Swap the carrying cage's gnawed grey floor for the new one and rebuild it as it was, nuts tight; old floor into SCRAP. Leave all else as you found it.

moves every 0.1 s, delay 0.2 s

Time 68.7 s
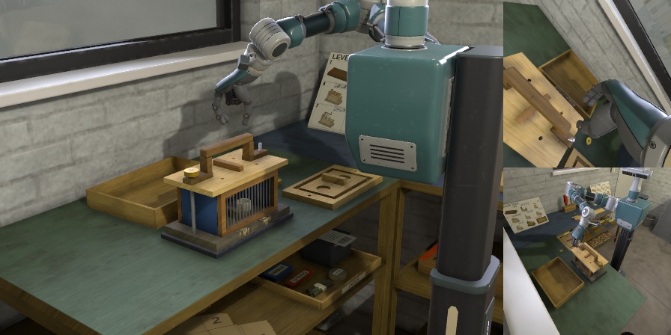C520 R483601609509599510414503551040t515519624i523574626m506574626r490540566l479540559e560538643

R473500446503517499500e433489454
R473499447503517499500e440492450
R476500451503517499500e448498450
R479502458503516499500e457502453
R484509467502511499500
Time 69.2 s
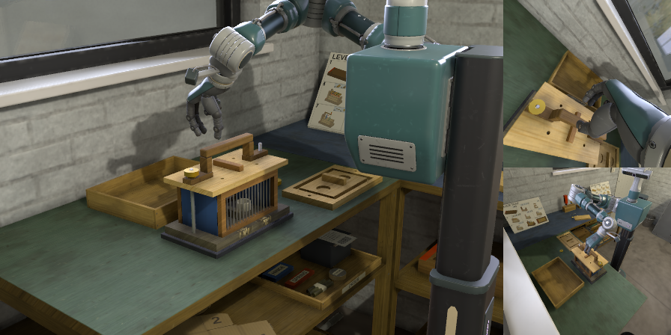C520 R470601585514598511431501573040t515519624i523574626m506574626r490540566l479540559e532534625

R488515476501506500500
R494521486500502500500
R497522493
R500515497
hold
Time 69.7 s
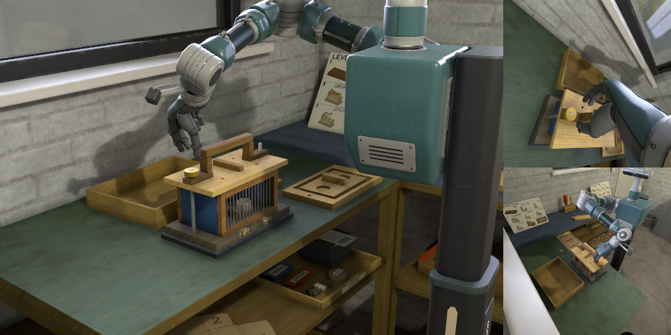C520 R463608570518598512445500583040t515519624i523574626m506574626r490540566l479540559e515539607

R501500499
hold
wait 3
R501500500
hold
hold
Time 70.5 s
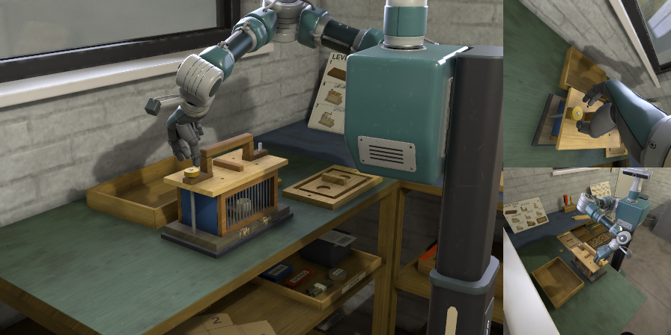C520 R462611569518598511444500583040t515519624i523574626m506574626r490540566l479540559e515540608

hold
R501505497
R501510496
R501513496
R501513498
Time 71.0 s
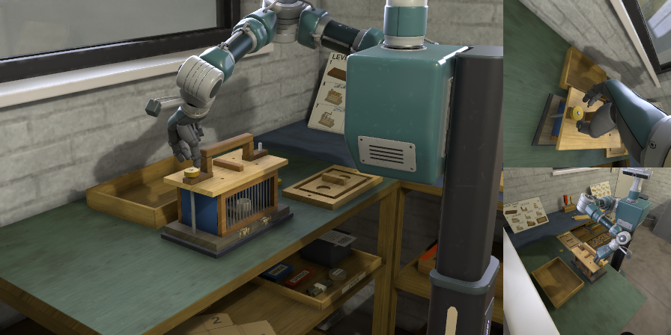C520 R463613569518598511444500583040t515519624i523574626m506574626r490540566l479540559e514541607

R501510499
R501506499
R500502499
Re500498499
hold
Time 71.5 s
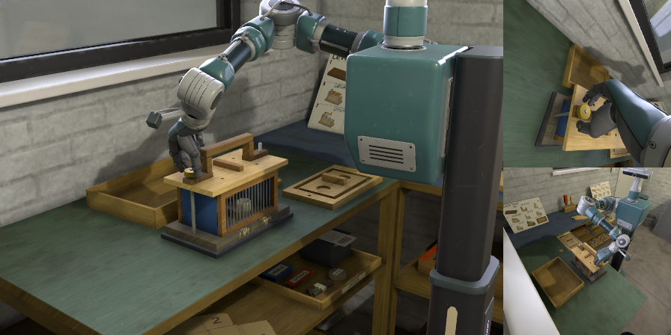C520 R463617569518598511445500583040t515519624i523574626m506574626r490540566l479540559e513544607

hold
R501500499500498500500t500502500i500497500m500496500
R501500499500497500500t500508500i500491500m500491500
R501500499500497500500t500511500i500489500m500489500
R501499499500497500500t500510500i500494500m500494500
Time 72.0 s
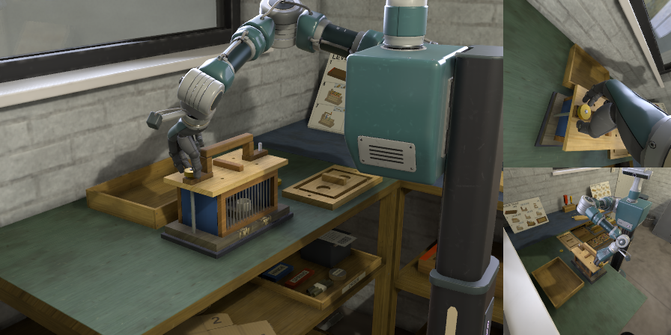C520 R462617569517598512443500582037t515520624i523572626m506572626r490540566l479540559e513543607

R501499499500496500500t500499500i500498500m500498499
R501500498501494500500t501512496i499493497m500491496r500500499l500500499
R501500498501489500500t502526490i498486495m499485493r500500497l500500497
R502500498500485500500t503536484i498481493m499480491
R502499498500480500500t502535485r500500497
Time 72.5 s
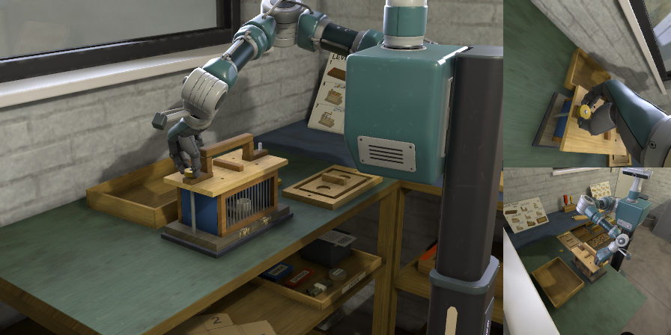C520 R462617569516598514437500577024t516526624i524565625m506566626r490540565l479540559e514542608

R501499498500477500500r500500497l501501498
R501499498500472500500t499533486l501501498e515494518
R501499498500466500500t497533486i496481493r500500497l500501498
R501500498500459500500
R502500498500455500500t494533486r500501497l500500498e529500532
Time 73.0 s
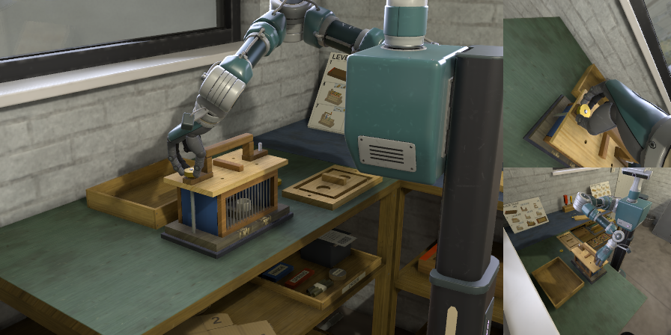C520 R463617569509598519409500540021t522529623i525564625m505564625r490540560l479541554e521540617

R502499498500463500500
R501499499500474500500i497483493r500501498l500501498
R500500500500482500500
R500499500500483500500
R500499500500484500500i497485495r499501499l500500499e511499509
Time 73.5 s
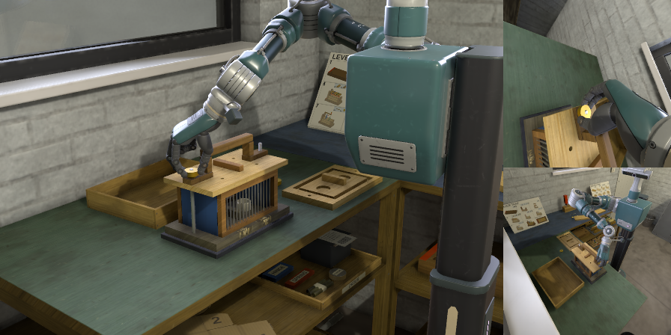C520 R463617568498598521401500487021t517528624i524562625m506565626r490541557l478541552e531540627

R500499500500485500500
R499499500500491501500
hold
R498499500500500500500
hold
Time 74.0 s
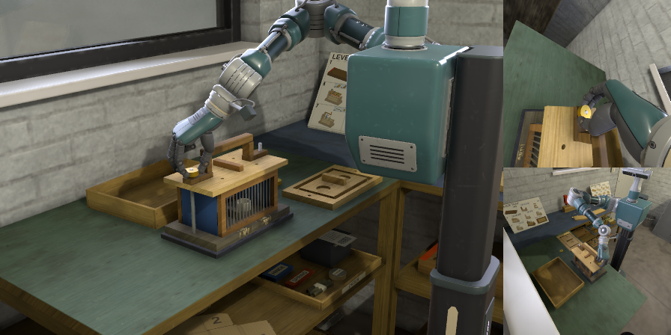C520 R463617568492598519407499464021t516528624i525562625m506565626r490542556l478542551e536540631

hold
R499500501t499526490i497489496m500486494r500501500
R499500502t499509498i499496499m500495498
R498500503501504500500t500499500i500501500m500501500r500499500
R497500504501510500500t500499500m500501500r500499500
R492500508500527500500t500499500i500502500m500502500e485499487
R487500513500545500500t499499500i500501500m500502500e475499478
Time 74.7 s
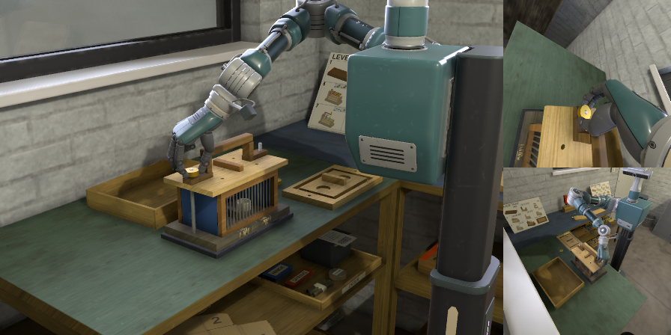C520 R463617568492598519407500464024t517526624i525563625m506566626r490542556l478542551e536540631

R486500515500554500500t499497500i500504500m500505500r500500501l500499501e469500471
R488500514500555500500t498499499i499507500m500506500r500498503e469502469
R492499513500555500500r500499506l501498505e472503470
R495499511501550501500t501505499l501499504e475506472
R493499504501533501500t504507500r500500503l501498504
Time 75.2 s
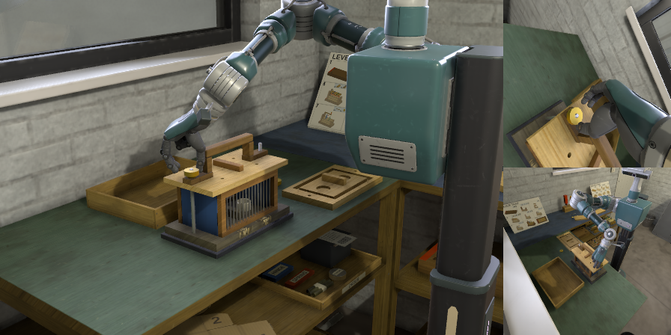C520 R459617575507598519406500533040t514515625i525570625m506571626r490541557l478541552e525540621

R489499495t506507500m500500499r500500502l501499503
R489500488t508504500r500500502
R493500484t508500501r500500502
R499501482t507497501r500500502l500500501
R505501482t505495501r500500502l500500501
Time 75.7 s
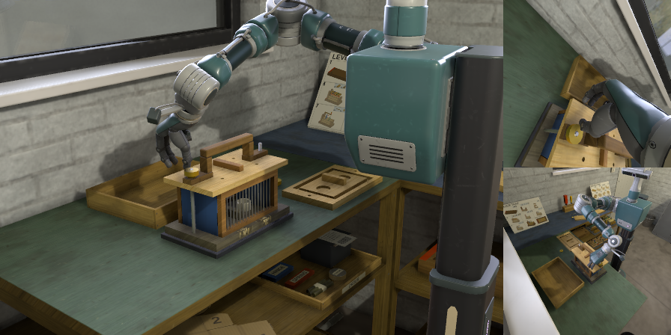C520 R454617577515598514431500573032t513526623i524573625m506573625r490540564l479538558e516543611

R511501486t503494501
R515500490t500492501l500501501
R516499497t497492501
R515499503t495495501
R513500509t493496501e507496509
